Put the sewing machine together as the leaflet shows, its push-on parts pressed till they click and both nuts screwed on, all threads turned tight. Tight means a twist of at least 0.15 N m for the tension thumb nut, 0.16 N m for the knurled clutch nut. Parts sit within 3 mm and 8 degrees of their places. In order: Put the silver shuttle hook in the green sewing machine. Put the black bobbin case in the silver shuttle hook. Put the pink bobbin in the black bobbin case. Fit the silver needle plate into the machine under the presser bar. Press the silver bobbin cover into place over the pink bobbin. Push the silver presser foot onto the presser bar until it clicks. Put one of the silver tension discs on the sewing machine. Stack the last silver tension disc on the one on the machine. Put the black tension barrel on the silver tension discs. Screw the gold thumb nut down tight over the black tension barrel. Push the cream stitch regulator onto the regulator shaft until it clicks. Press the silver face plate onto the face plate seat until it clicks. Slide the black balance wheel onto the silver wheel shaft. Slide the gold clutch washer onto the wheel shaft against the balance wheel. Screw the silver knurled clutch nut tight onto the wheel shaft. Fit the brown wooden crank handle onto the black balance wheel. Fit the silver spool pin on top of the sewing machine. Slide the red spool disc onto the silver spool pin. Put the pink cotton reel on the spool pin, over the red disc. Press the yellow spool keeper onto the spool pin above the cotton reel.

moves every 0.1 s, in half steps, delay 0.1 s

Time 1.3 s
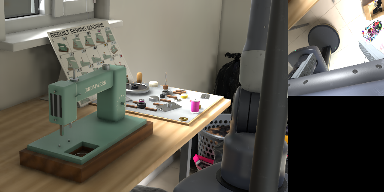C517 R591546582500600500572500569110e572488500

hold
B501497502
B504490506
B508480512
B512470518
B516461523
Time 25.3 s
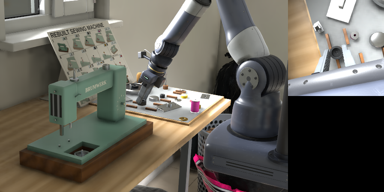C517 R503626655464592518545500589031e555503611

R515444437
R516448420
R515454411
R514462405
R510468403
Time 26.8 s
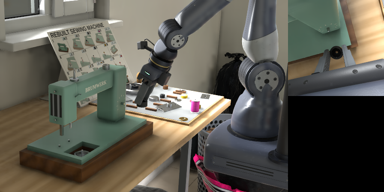C517 R504605583465591520546498589031e580488573

R456510405
R450514406
R447516412498500500500
R441518414
R438520421
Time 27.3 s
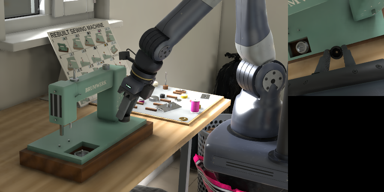C517 R490608555465591520546499589031e566491565

R436522425
R434524433
R437524443
R442522454
R449520466
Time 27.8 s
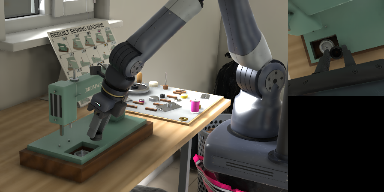C517 R474614537465592520546499589031e548500553

R462514479
R479508490
R492502497
R498500500
hold
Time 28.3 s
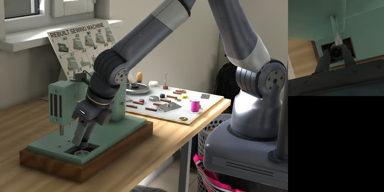C517 R465617531465592519546499589031e541506549

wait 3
R502498504
hold
hold
R502498502
hold
hold
R502502502
R504506502
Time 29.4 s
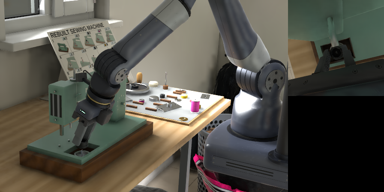C517 R465617532465592519546499589031e541506549

R504508500
R504508500
R502508502
R502508502498500500500
R502510500
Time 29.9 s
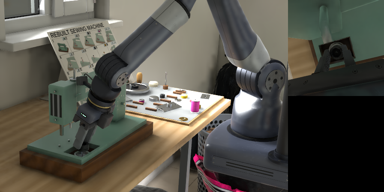C517 R466620532465592519546499589031e540507548

R502510500
R502510502
R502508502
R502508502
R502508502
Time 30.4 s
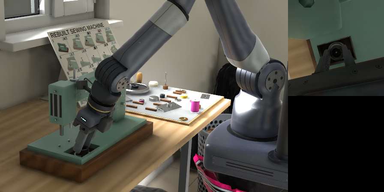C517 R466623532464592518546500589031e538508548

R502508502
R502506502
R502506500
R502504500
hold
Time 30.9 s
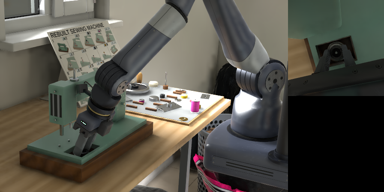C517 R466625532464592519546500589031e537509547

hold
R502502502500500500511
hold
hold
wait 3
R504492500
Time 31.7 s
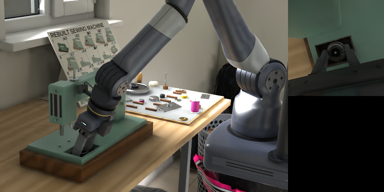C517 R466625532464592519546500589042e537509547

R508484499
R516474503
R525468510500500498500
R536466523
R547468540
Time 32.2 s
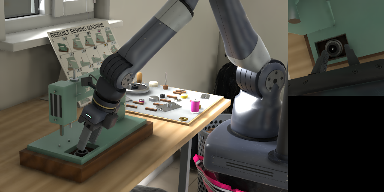C517 R469620533465592519546500589042e541506549

R556470554
R561472565500500500497
R564474573
R564476577
R563480581
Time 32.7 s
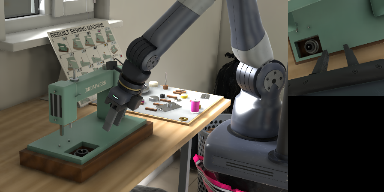C517 R485612550465592518546500589039e556495559

R563482585
R559484588
R555486590500500500497
R551490592
R548494597502502500500
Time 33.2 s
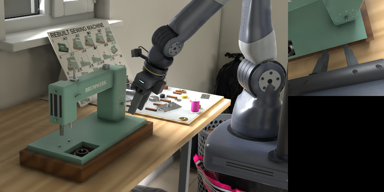C517 R500608571465592518546500589039e573489570

R542496599502506500500
R536498599500510498500
R532500604500518498500
R527504608502528498500
R519508609502536496500
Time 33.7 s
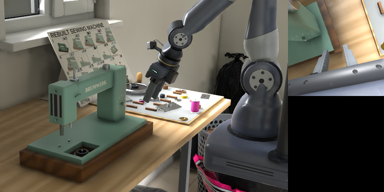C517 R511608600467592521554501584036e582488575

R513510609502542496500
R507510610500548498500
R499512610500554498500
R491514609502556498500
R484518608502558498500
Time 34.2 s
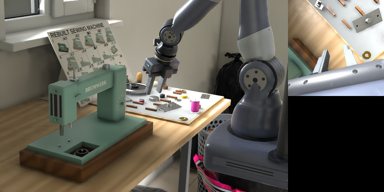C517 R513611630481593531584499554036e572490584

R480518606504560500500
R476520604504560502500
R472524599504556502500
R473530594506552502500
R478536580506546502500
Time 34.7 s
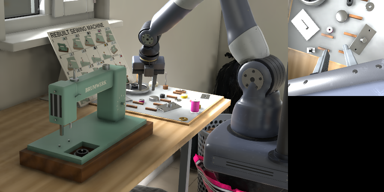C517 R507616657500592538600499503036e555499599

R483538566504538502500
R489530543504524500500
R496520522502512500500
R499510508
hold
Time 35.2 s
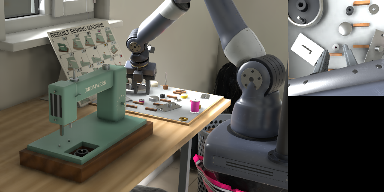C517 R504624670509591539598499479036e544509610

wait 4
R502498498
hold
hold
hold
R502508504
R503520508
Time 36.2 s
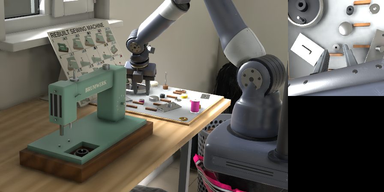C517 R504624670509591540598499479036e544509611

R503526512
R503528512
R503520510
R502512506
R502504502
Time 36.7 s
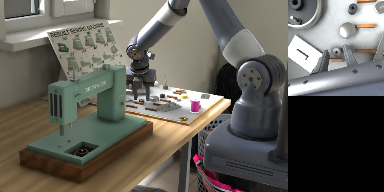C517 R504631673509591539598499479036e541513614

hold
hold
R502498500500500502464
hold
hold
hold
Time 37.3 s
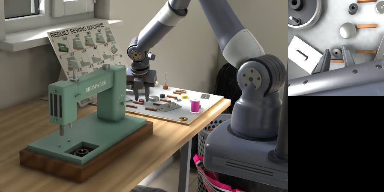C517 R504631673509591540598500479026e541513615

hold
hold
hold
hold
R502492498
R502486496
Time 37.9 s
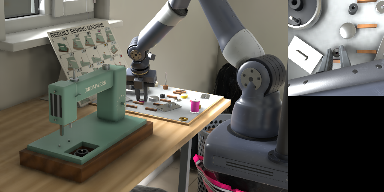C517 R504631673508591540598500479019e541513615

R505476484500496500500
R508468469500490500500
R512460451500480500500
R515458433500474500500
R516458419500468500500
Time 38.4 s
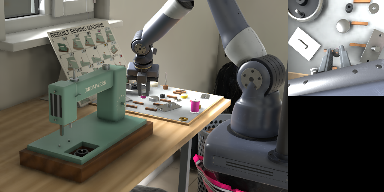C517 R506624666505591540599500487019e546507609

R515458409500462500500
R514460403500458498500
R514460401500454498500
R512464399498452500500
R508466397498452500500
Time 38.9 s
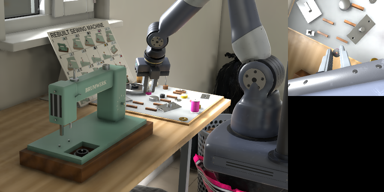C517 R510612639489591540596499528019e560494591

R502470398498454500500
R498472394498452500500
R494478394498452500500
R489482392498454500500
R483486391498456500500
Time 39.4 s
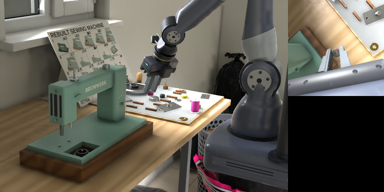C517 R510605610473591531575500566019e578488577

R477490391498458500500
R469496394498464498500
R464500395498472498500
R458504397498480500500
R454508401498488500500
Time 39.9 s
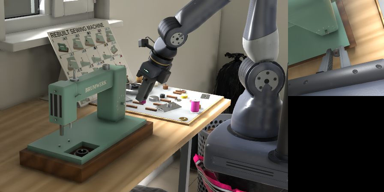C517 R503603581465591521550499587019e581488573

R450510402
R448512404
R447514408
R445514408
R441516410
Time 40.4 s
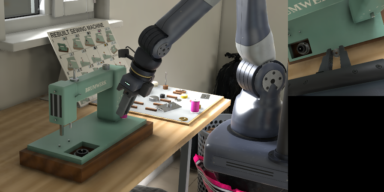C517 R489606555464591519547499588019e566491566

R441518416
R438522425
R437526435
R438532453
R448532472
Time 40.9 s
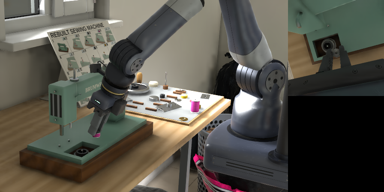C517 R472613534465592519547499588019e549500553

R463524489500498502500
R478514500
R490506503
hold
hold
